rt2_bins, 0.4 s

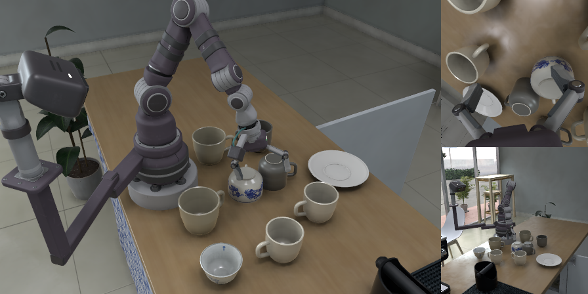R 249 2 106, 29 4 -96, -93 -24 -29, 92. Camera 395 -651 654, -29 76 -58, 94 35 -1

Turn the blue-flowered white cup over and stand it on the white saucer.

0 120 136 130 149 141 77 1
